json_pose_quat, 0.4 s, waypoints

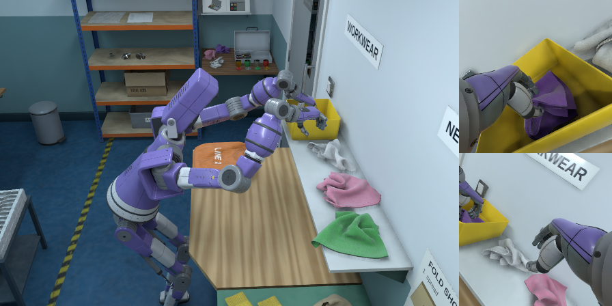R 639 -151 1352, 39 16 -91, 84 34 42, 40, tips 15 19 124, 21 74 125, 4 74 125, -13 75 121. L 693 160 1225, 6 0 -100, -100 0 -6, 30, tips 15 -24 124, 21 -69 126, 4 -69 125, -13 -70 122. Base. Camera 249 -1475 2141, 4 83 -56, 100 -5 1
{"right": {"position": [0.639, -0.151, 1.352], "rotation": [0.121, 0.545, 0.810, 0.180], "gripper": 0.040, "thumb": [0.015, 0.019, 0.124], "index": [0.021, 0.074, 0.125], "middle": [0.004, 0.074, 0.125], "ring": [-0.013, 0.075, 0.121]}, "left": {"position": [0.693, 0.160, 1.225], "rotation": [0.022, -0.708, 0.705, -0.021], "gripper": 0.030, "thumb": [0.015, -0.024, 0.124], "index": [0.021, -0.069, 0.126], "middle": [0.004, -0.069, 0.125], "ring": [-0.013, -0.070, 0.122]}, "base": [0.000, 0.000, 0.000]}

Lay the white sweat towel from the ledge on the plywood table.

{"left": {"position": [0.659, 0.159, 1.322], "rotation": [0.050, -0.707, 0.704, -0.050], "middle": [0.004, -0.070, 0.125], "ring": [-0.013, -0.069, 0.122]}}
